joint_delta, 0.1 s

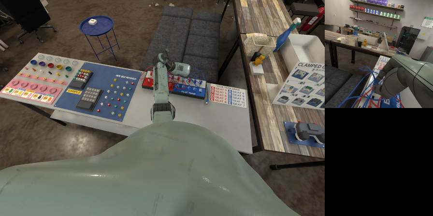R joints -15 37 60 -52 -89 112, 779 2 125, 41 -19 -89, -5 -98 18, 2, tips 20 40 148, 21 69 151, 8 54 75, -13 52 68. Torso joints 616. Base. Camera 93 14 847, 45 11 -88, 23 -97 0

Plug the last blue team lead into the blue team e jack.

R500500500500500500498t501509497i501490497m500500500r500500500 B500500500
